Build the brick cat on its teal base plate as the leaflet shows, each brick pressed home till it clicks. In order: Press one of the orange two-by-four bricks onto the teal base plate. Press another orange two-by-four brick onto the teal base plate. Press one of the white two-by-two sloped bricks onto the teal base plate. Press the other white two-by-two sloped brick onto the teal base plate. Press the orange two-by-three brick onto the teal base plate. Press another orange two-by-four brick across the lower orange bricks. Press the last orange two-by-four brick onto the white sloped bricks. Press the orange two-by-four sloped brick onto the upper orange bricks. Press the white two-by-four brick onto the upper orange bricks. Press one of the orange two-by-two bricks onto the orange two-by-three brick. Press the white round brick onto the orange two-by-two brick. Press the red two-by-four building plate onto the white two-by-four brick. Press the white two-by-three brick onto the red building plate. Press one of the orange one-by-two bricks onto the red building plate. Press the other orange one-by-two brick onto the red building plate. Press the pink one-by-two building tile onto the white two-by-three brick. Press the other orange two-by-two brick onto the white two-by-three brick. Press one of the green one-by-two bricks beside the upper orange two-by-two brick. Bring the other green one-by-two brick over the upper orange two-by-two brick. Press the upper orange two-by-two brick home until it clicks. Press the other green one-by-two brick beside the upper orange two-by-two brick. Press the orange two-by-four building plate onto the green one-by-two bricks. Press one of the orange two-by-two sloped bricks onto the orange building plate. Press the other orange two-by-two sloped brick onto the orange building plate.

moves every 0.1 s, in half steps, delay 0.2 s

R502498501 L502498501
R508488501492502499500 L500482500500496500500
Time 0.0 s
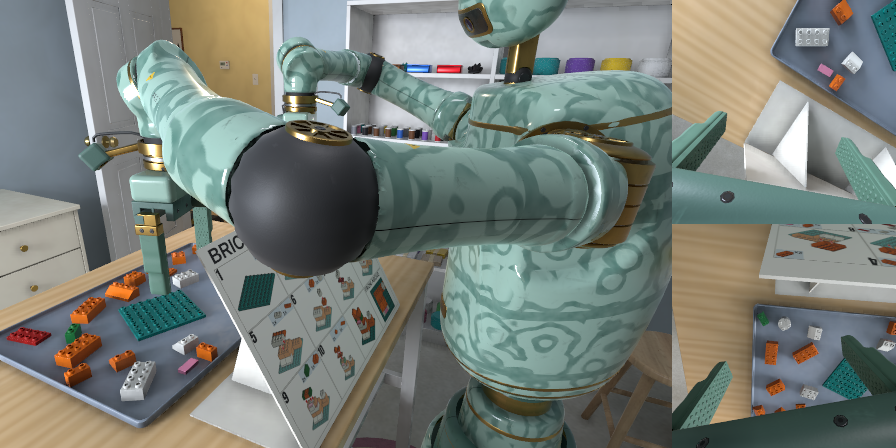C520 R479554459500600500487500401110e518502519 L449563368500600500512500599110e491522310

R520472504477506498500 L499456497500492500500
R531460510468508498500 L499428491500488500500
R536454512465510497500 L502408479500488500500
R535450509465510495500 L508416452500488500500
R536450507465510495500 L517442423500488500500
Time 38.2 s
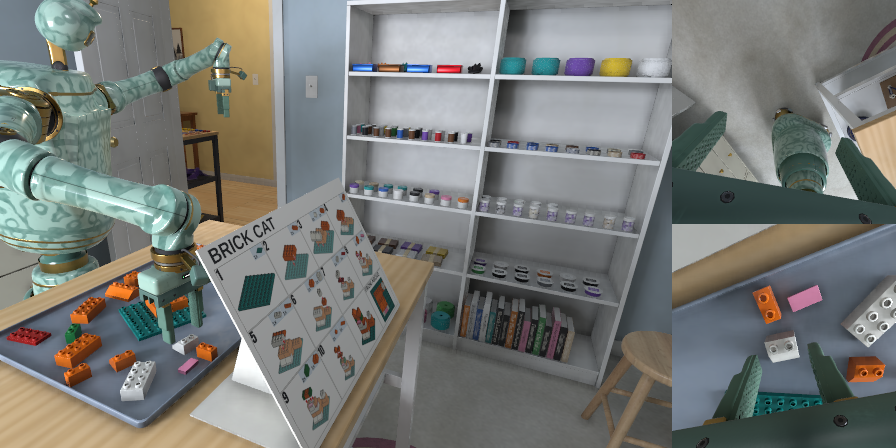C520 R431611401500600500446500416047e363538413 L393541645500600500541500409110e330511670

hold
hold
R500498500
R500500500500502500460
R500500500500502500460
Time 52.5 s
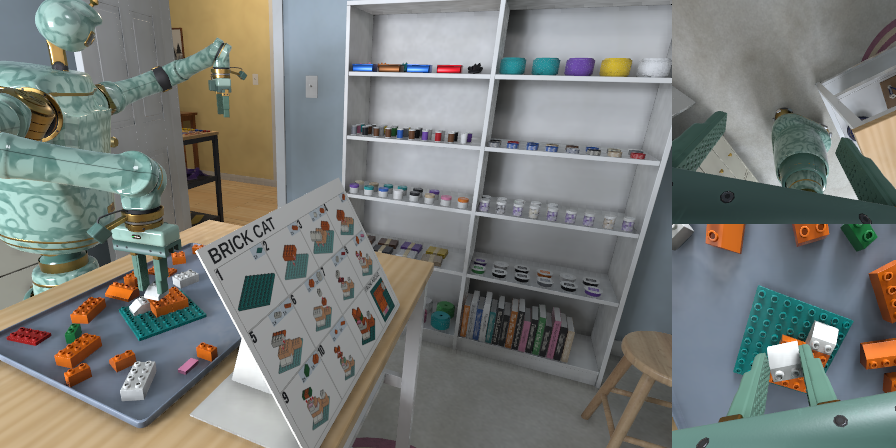C520 R411602423500600499404500529030e344529405 L393542645499600500541500409110e330511670

R480508490500538500500
R482512491500538500500
R484516492500540500500
R487518495500538500500e491504496
R491524496500528500500
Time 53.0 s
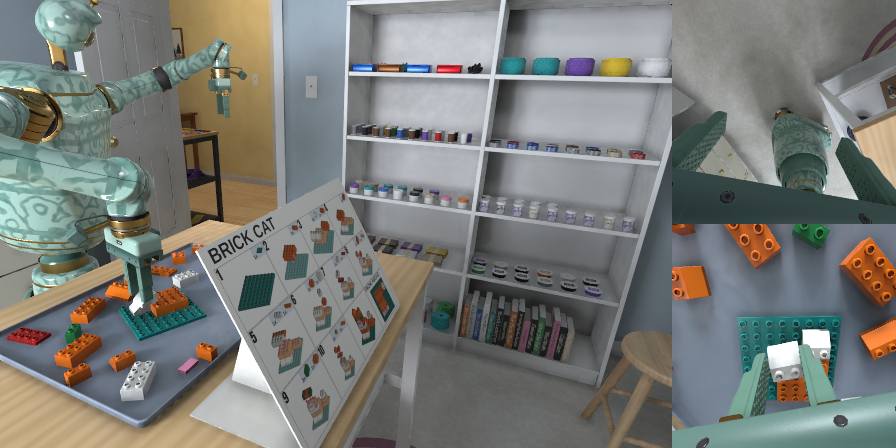C520 R405604421500600500420500560030e340527404 L393541645500600500541500409110e330511670

R494528498500516500500
R494520498500508500500
hold
R498500499
hold
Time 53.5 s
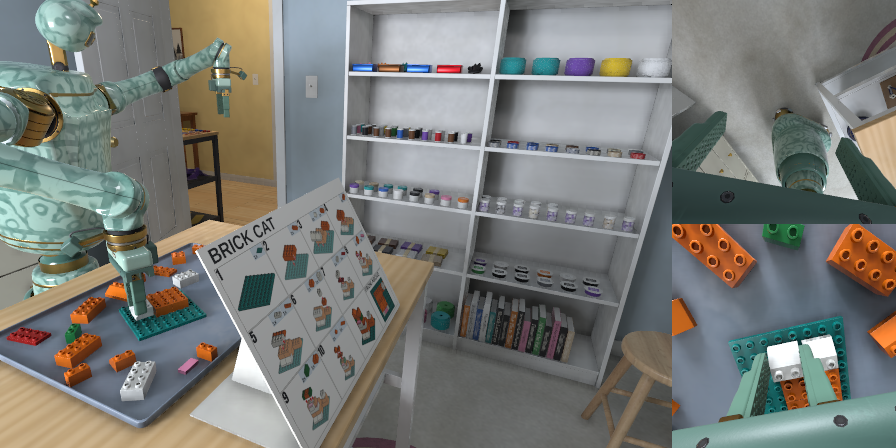C520 R403610420500600500435499576030e339528404 L393542645499600500541500409110e330511670

R499500502
R502502507
R503506514498498499500
hold
R501502503498500499500
R500502500
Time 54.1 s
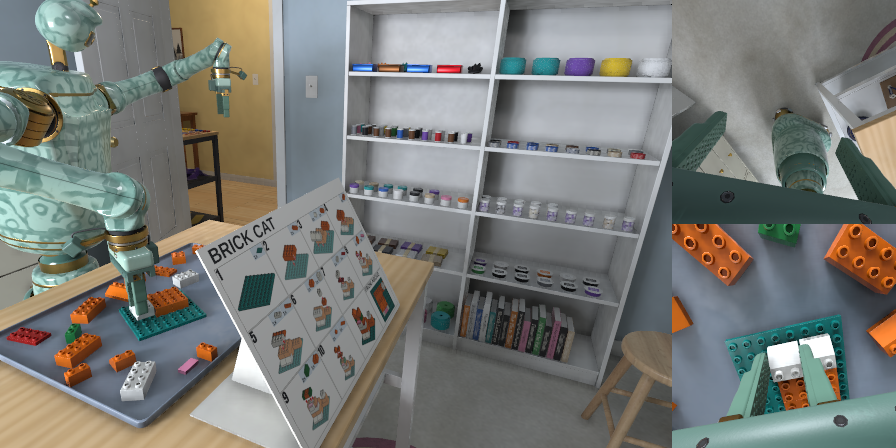C520 R403611421500600500435500576030e340528404 L393541645500600500541500409110e330511670

R500504500
R500504500
R500504500
hold
R500504500500500500510
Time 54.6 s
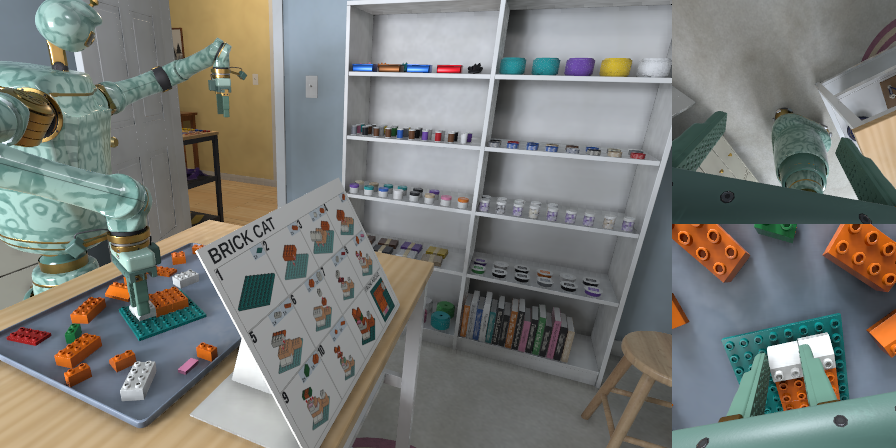C520 R404612421500600499435501576030e340529404 L393541645500600500541500409110e330511670

R500504500500500500507
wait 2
R500502500
R500492500
R500480500
R502480501
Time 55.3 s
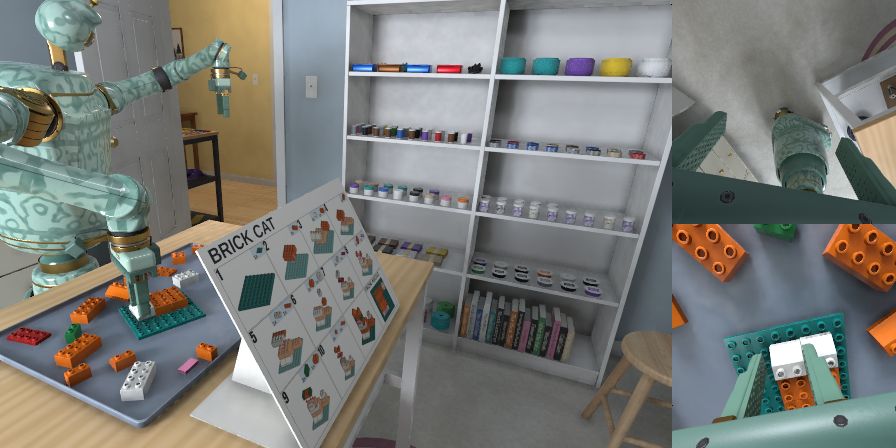C520 R404612421500600500435500576037e340529404 L393542645500600500541500409110e330511670

R503490503
R505498504
hold
hold
R497500501500500500475
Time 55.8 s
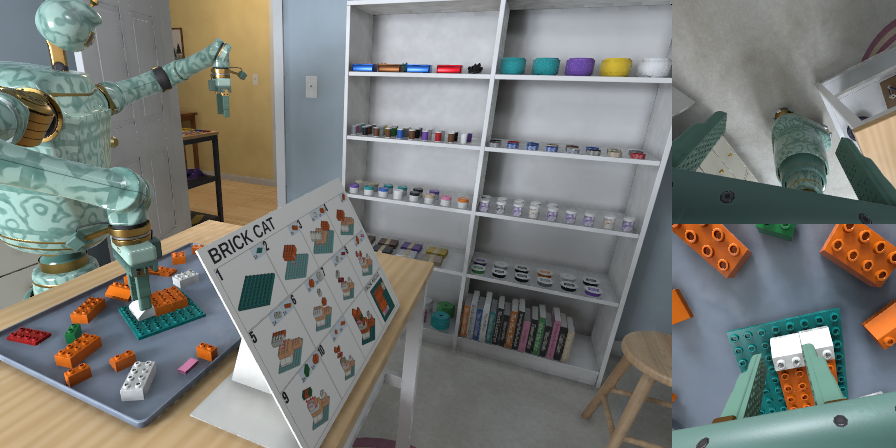C520 R404609422500600499435501576037e340528404 L393541645500600500541500409110e330511670

hold
hold
hold
hold
R500506500
R500514500
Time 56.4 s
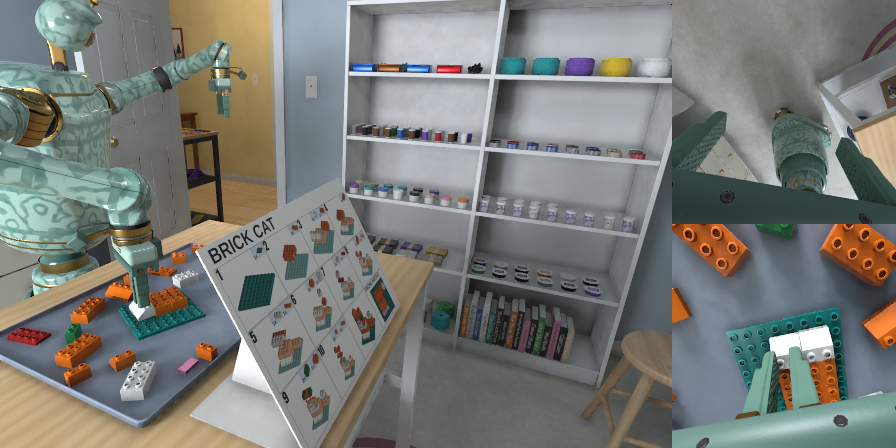C520 R404609422500600499435501576012e340528404 L393541645500600500541500409110e330511670

R498522499
R496528499
R498524499
R498522499
R498510499
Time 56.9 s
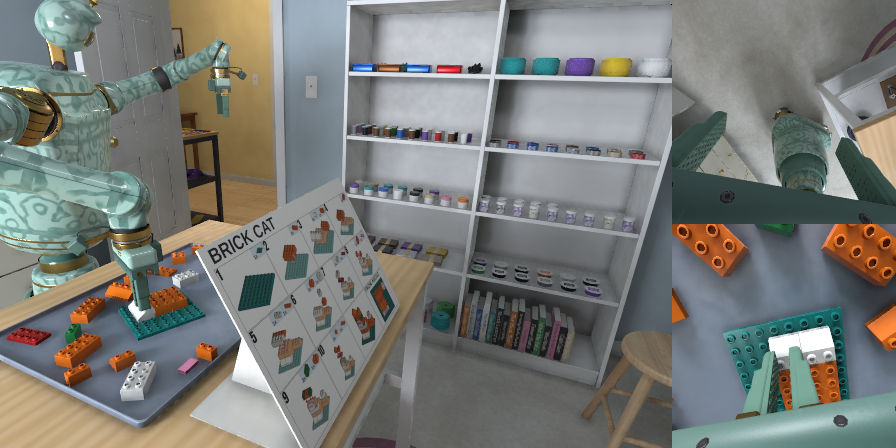C520 R405611422501600499435501576012e341529404 L393541646500600500541500409110e330511670

R498496499499500502524
R498490499
R498484499
hold
hold
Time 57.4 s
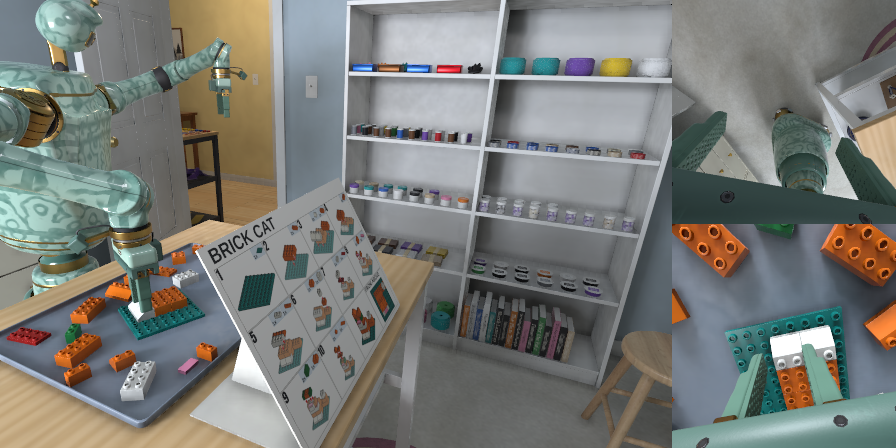C520 R404610422500600500435500576036e341529404 L393542645499600500541500409110e330511670

hold
R507490520500488500512
R515482544500476500500
R521486566500468500500
R523496573500464500500
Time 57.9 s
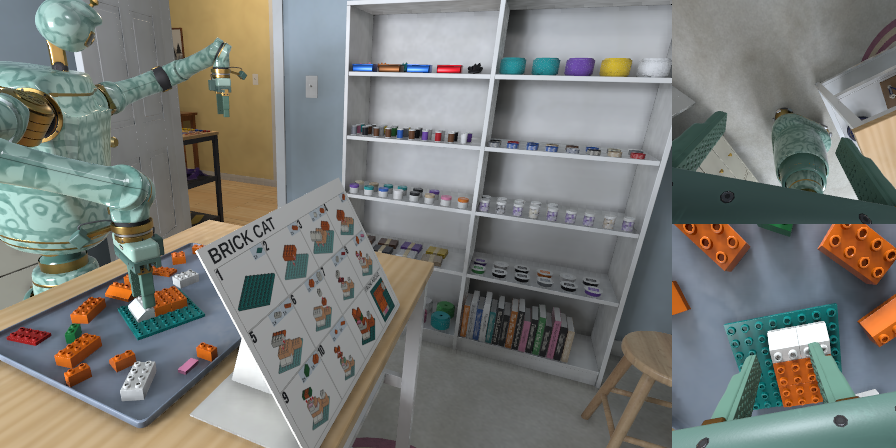C520 R405608425500600499431500572048e341528404 L393541645500600500541500409110e330511670

R526502577500462500500
R525502579500462500500
R524502580500462500500
R525502579500462500500
R525502579500462500500e557524531
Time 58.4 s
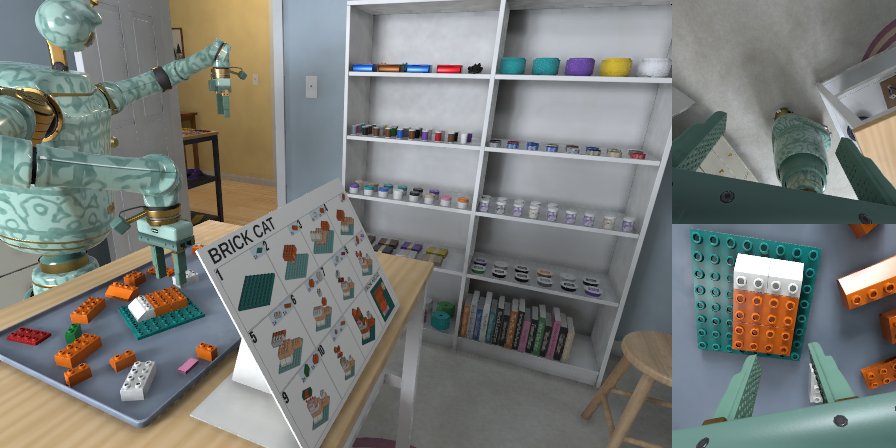C520 R412607444500600499411500546048e352535407 L393541645499600500541500409110e330511670

R525502579502462501500e556518533
R525500579502462501500
R525502579500462500500
R523502578501462498500
R524504576501464498500
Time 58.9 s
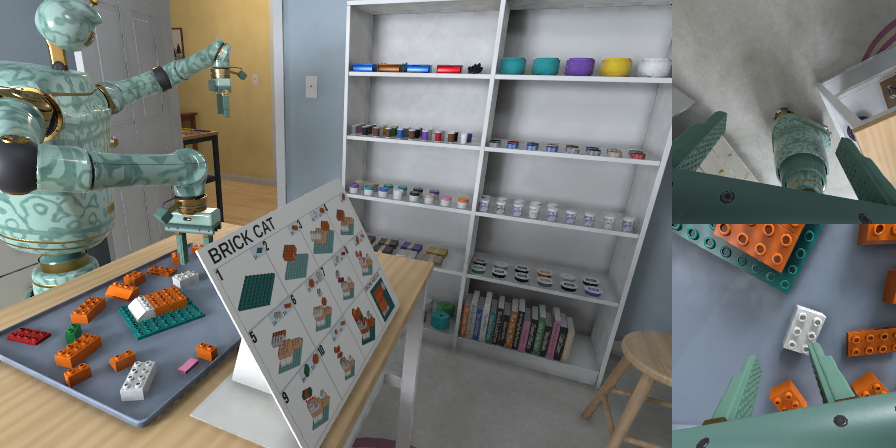C520 R418608463499600500401499516048e366541416 L393542645500600500541500409110e330511670

R521510568500470500500
R519514557500476500500
R509510531500486500500
R502502511
hold
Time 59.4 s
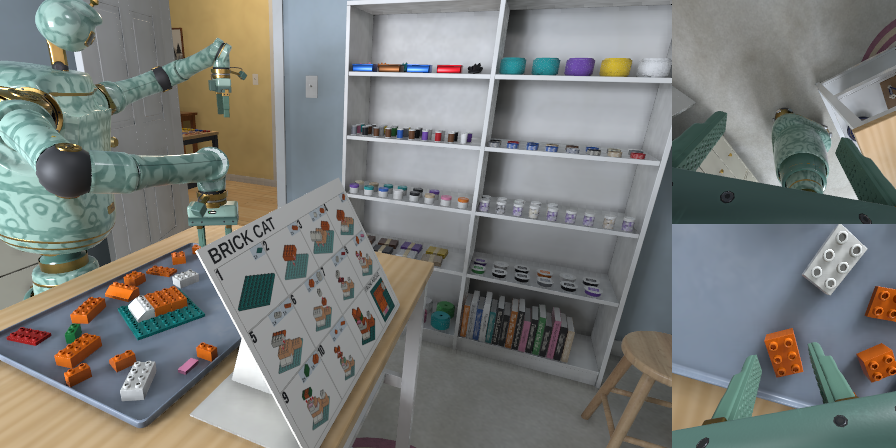C520 R425610482499600499401499484048e379546427 L393542645499600500541500409110e330511670

hold
R498500499
hold
hold
R496500499
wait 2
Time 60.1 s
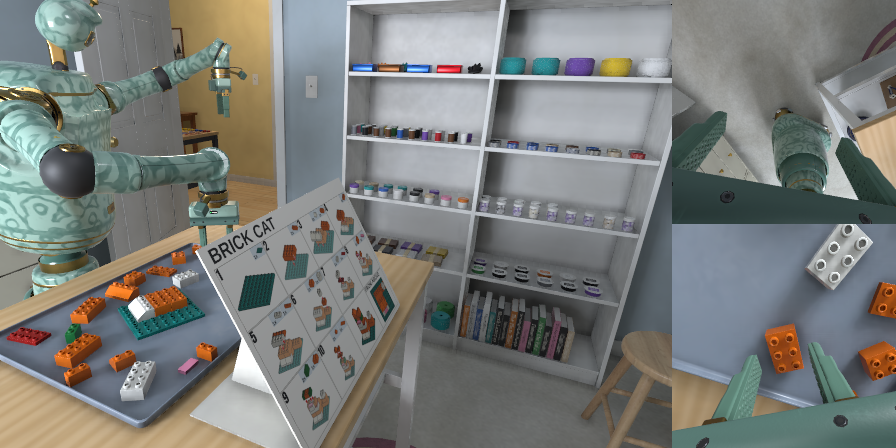C520 R425610483500600499401499484048e380546428 L393541645500600500541500409110e330511670

R500498500
hold
R500506500
R499520502
R499528504502498501500
R499524502
R500516500
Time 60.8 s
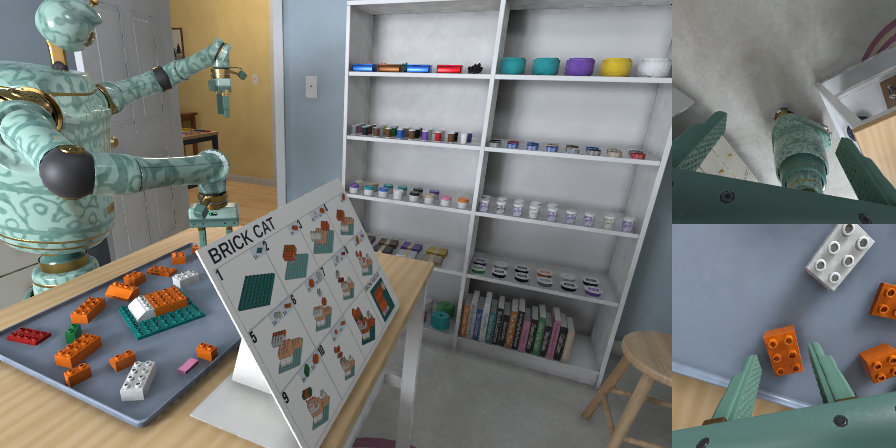C520 R425611483499600499401499484048e380547428 L393541645500600500541500409110e330511670

R500506500
hold
R498500499499500497460
R498500499501500498460
R498498499500500500460
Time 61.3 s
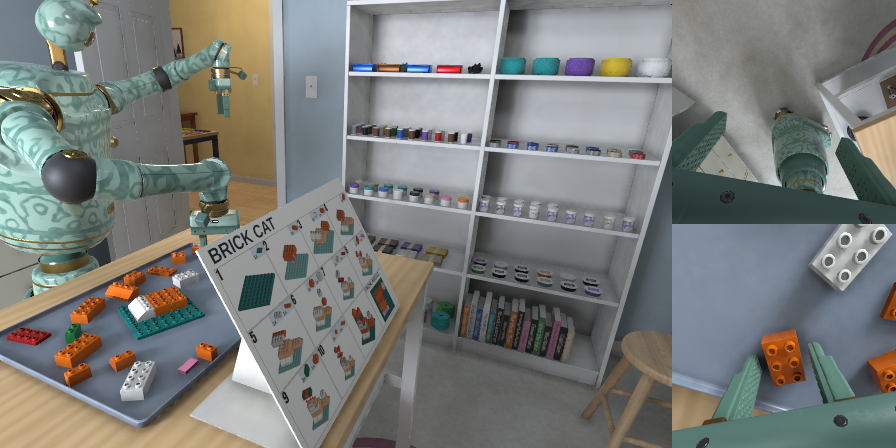C520 R425616483499600500401499483048e380549429 L393542645500600500541500409110e330511670

R500498500500500500490
R500500500500500500490
R500500500500500500490
hold
hold
hold
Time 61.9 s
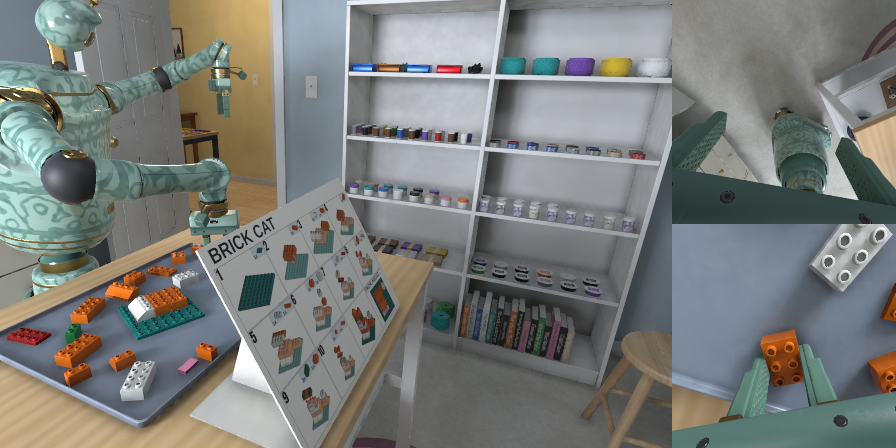C520 R425616483500600500401500483030e380549429 L393542645499600500541500409110e330511670

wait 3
R499498502
hold
R500498500
hold
hold
R498474489500498500500
R499452474500494500500
R498448444500486500500
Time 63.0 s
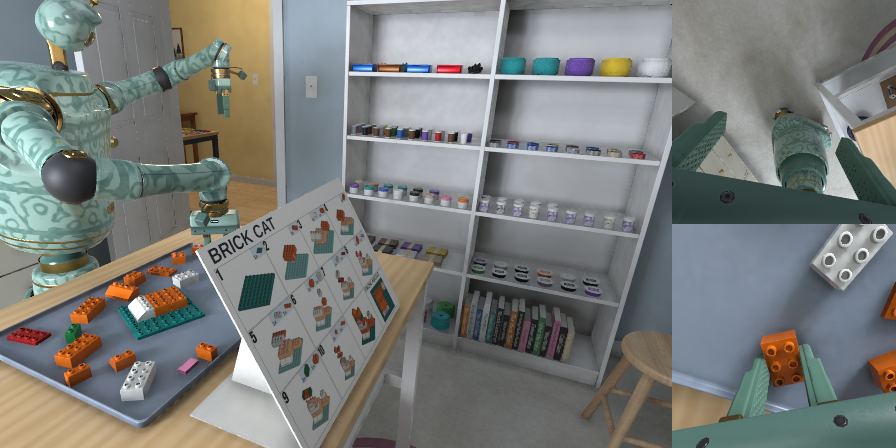C520 R425616483500600500401500483030e380549429 L393542645499600500541500409110e330511670

R497462413500478500500
R496476393500474500500
R496484389500474500500
R499488388497474501500
R499488388497474501500
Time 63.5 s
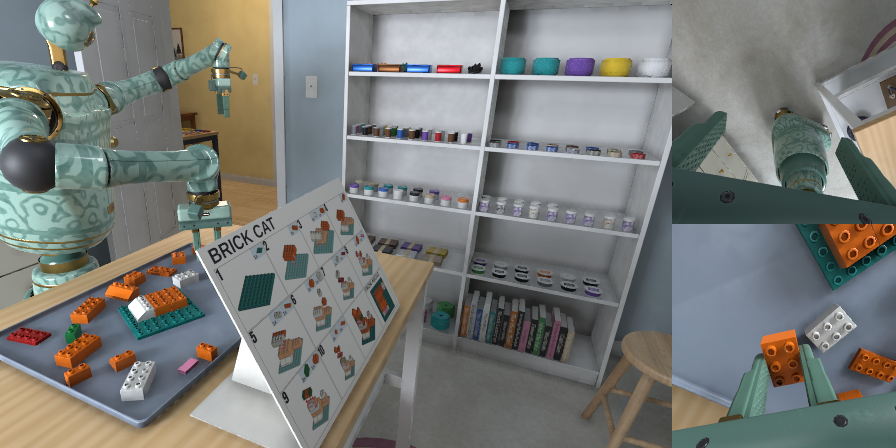C520 R425606466500600500405500469030e371542419 L393542645500600500541500409110e330511670

R496490389500476500500
R497492392500476500500
R497508398498474499500
R498526411498474499500
R498540444498480499500
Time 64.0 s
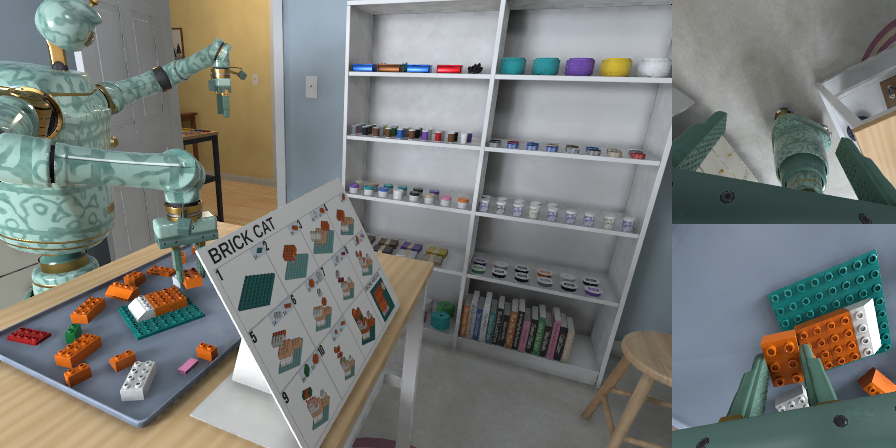C520 R424603435500600500416500446030e359536410 L393541645500600500541500409110e330511670

R498542473500490500500
R498528493500496500500
hold
R500500500
hold
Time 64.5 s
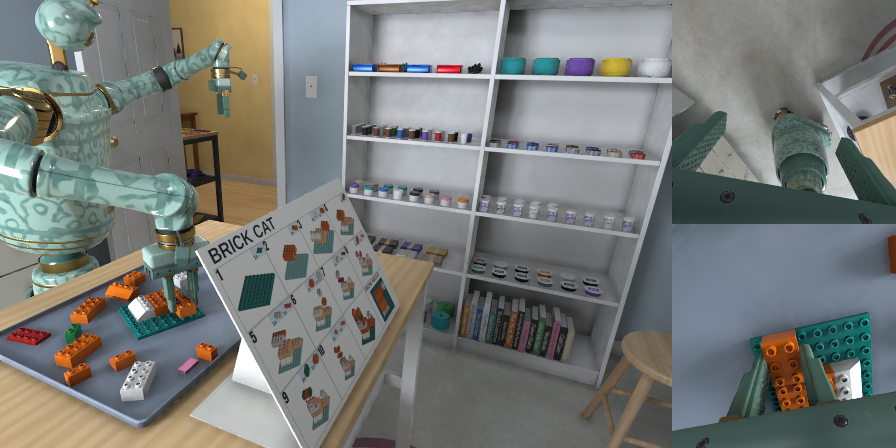C520 R423612424500600500423500436030e356537409 L393542645499600500541500409110e330511670

hold
R498502506
R496506511501500498500
R495506509
R497506503
R500504500
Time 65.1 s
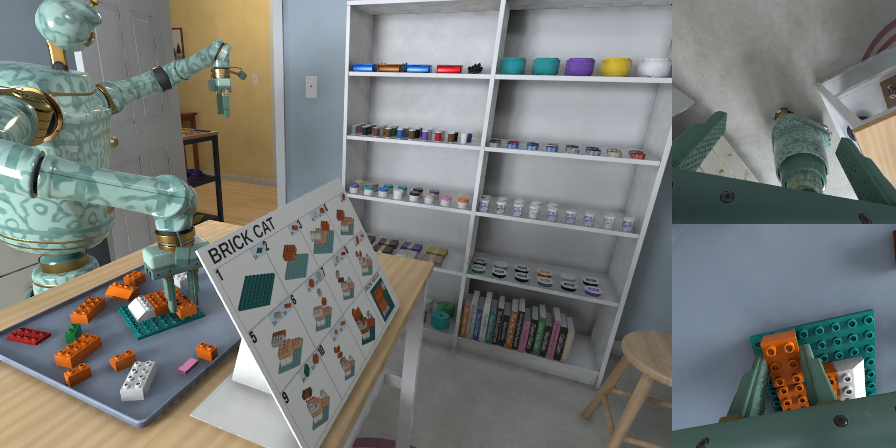C520 R423613425500600500423500436030e356537409 L393542645499600500541500409110e330511670

R500506500
R500512500
R500518500
R498524499
R498528499
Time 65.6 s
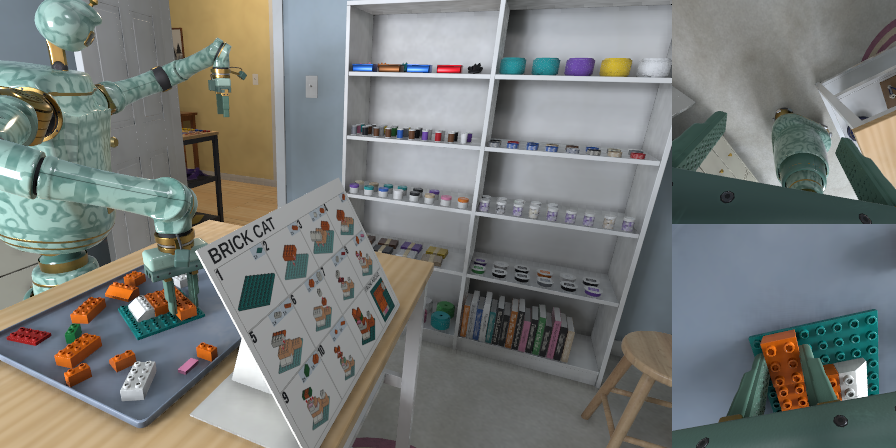C520 R423614425501600500423501436030e356537409 L393541645500600500541500409110e330511670

hold
hold
R498512499
R498502499
R498500499
hold
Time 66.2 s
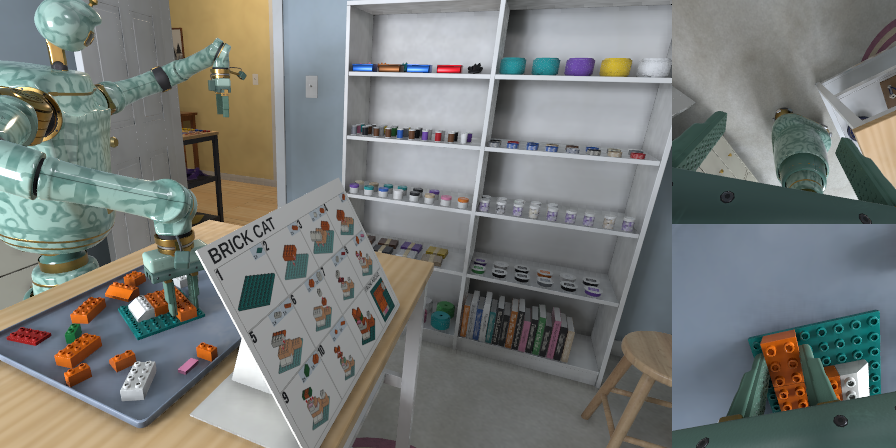C520 R423615425501600500423501436030e356538410 L393542645500600500541500409110e330511670

hold
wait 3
R499500502499498502510
R499500502499498502507
R500500500500500500500
R498500499
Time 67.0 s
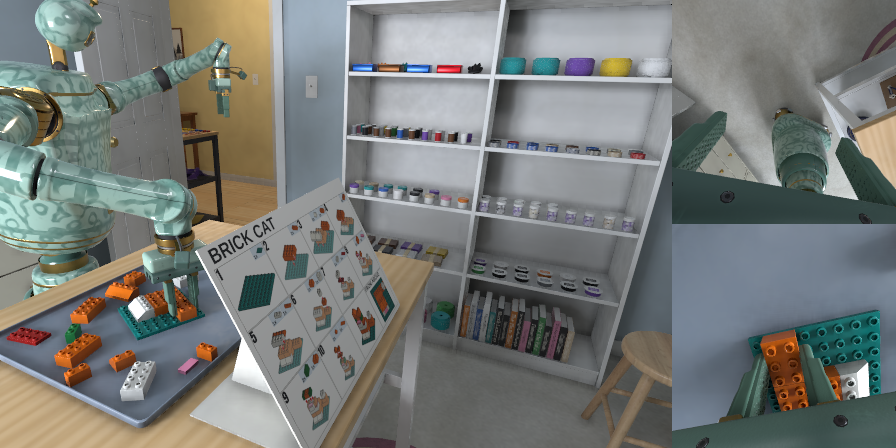C520 R423615425501600500423500436030e356537409 L393541645500600500541500409110e330511670

hold
hold
R498486499500498500500
R494462500500494500500
R477448499500484500500
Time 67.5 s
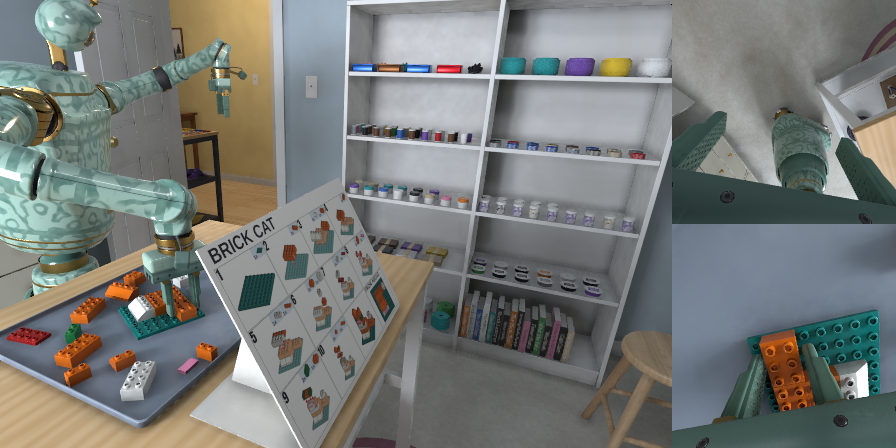C520 R423615425501600500423500436037e356537409 L393541645500600500541500409110e330511670

R455452500500472500500
R436468499499464502500
R425488499499460502500
R421502499499460502540
R421508499502460501540e437476486
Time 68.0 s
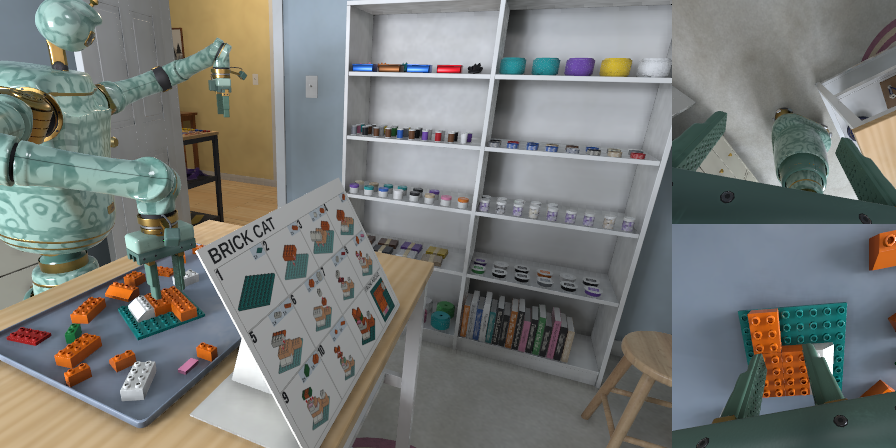C520 R414605426501600500436500423037e348532406 L393541645499600500541500409110e330511670

R421508499502460501525e433478489
R420508501500462500500e438478493
R420508501499462502500e441472496
R419510498499462502500e440472500
R425512499499464502500e445476502
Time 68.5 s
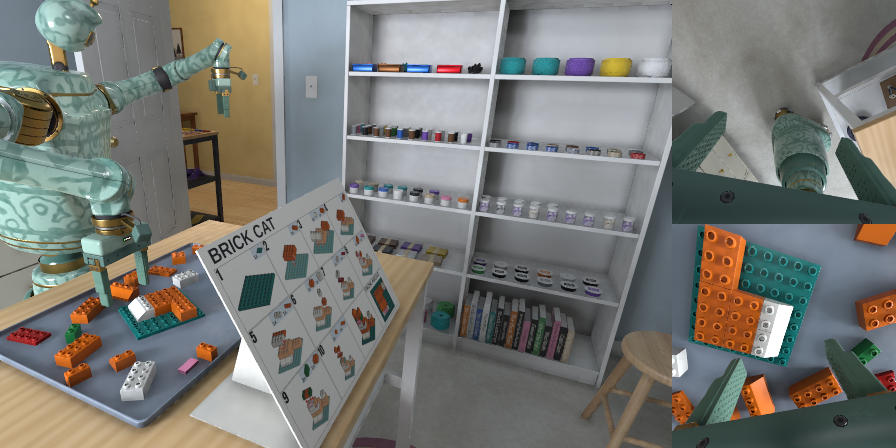C520 R394606426501600500468500405080e331525403 L393541645499600500541500409110e330511670

R436516499502470501500
R453516499502480501500
R477510499
hold
hold
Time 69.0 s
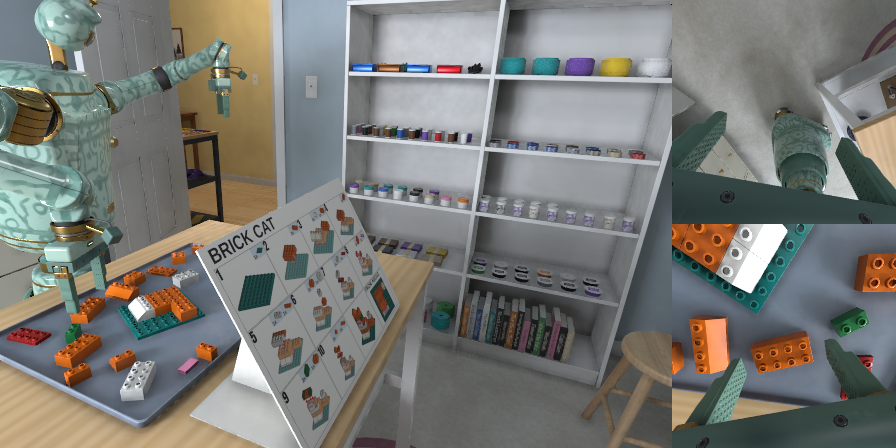C520 R376610426501600500496500400080e318519403 L393541645500600500541500409110e330511670

hold
R499512504
R497526507
R498530506
R499522502
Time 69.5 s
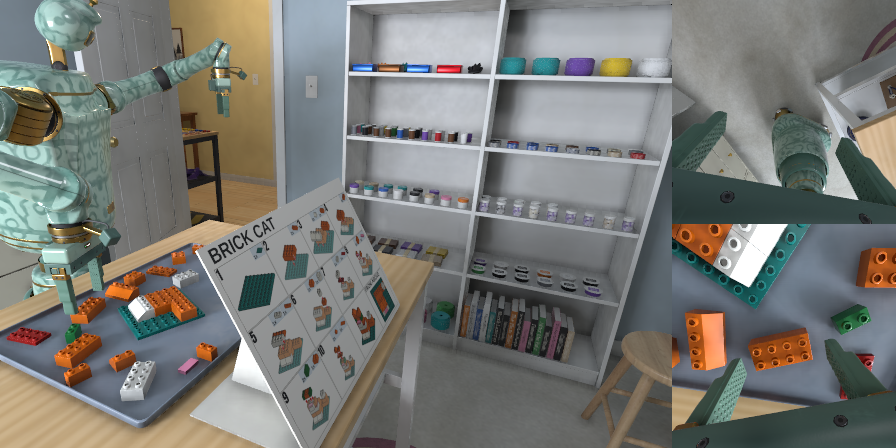C520 R376611426500600500497500400080e318519403 L393541645500600500541500409110e330511670

R500512500
hold
hold
R500498500500500500460
R498500499500500500460
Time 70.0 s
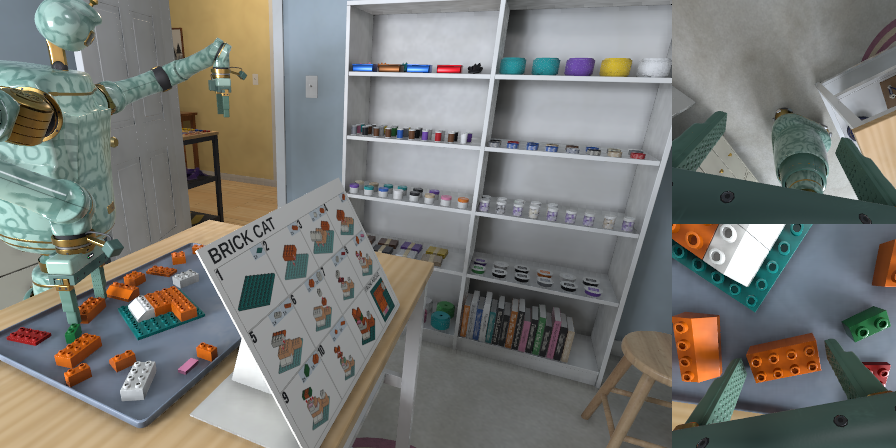C520 R375616427500600500497500400080e321521403 L393541645500600500541500409110e330511670

R498500499500500500460
R498500499500500500490
R500500500500500500490
R500500500500500500490
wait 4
R506480502500502500500
R512462502500508500500
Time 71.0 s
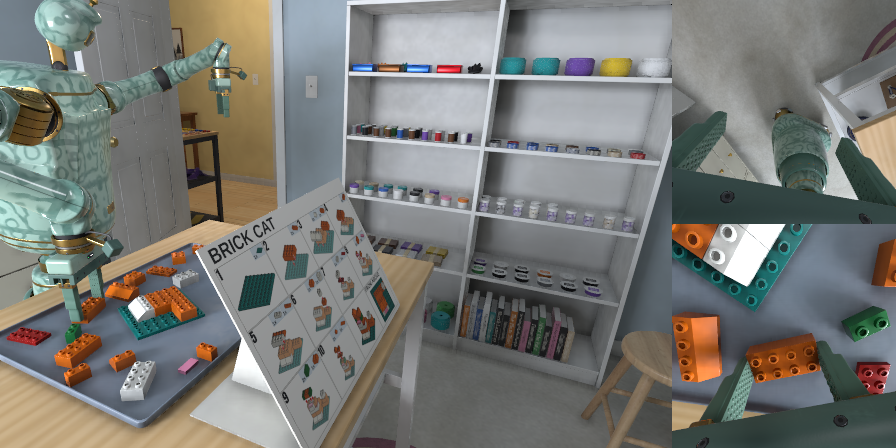C520 R375616427500600500497500400062e321521403 L393541645500600500541500409110e330511670

R520458504500518500500
R528466506500530500500
R535476509500534500500
R539484509500536500500
R541488510500536500500
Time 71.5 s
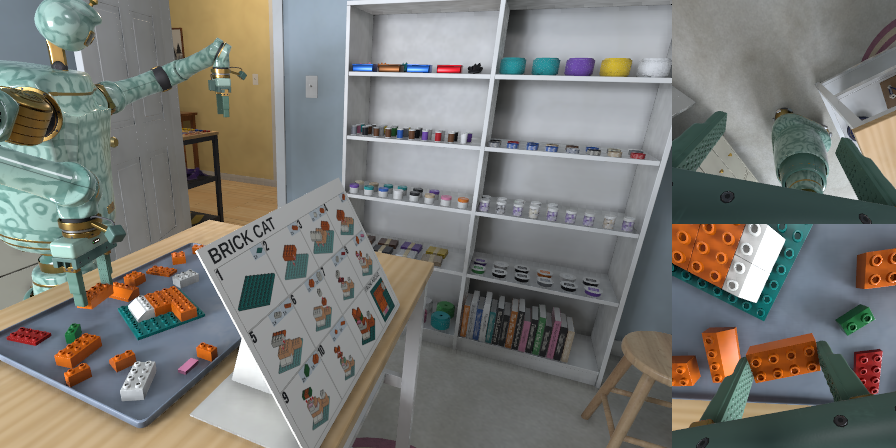C520 R380608428500600500481500402062e321520403 L393541645500600500541500409110e330511670

R541490510500536500500
R541492510498534499500
R541494510498534499500
R541494510501536498500
R541494510501536498500
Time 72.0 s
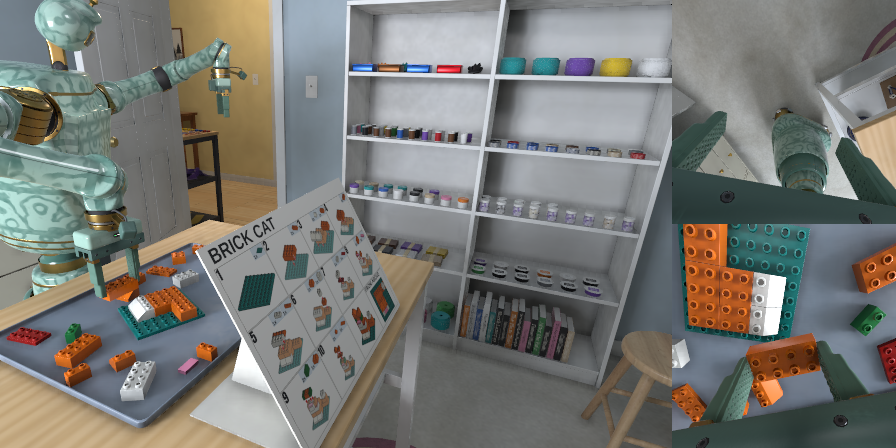C520 R390605430500600500453500412062e330524403 L393541645500600500541500409110e330511670

R541498510500536500500
R541502510500532500500
R538508508500524500500
R529514507500514500500
R516512504
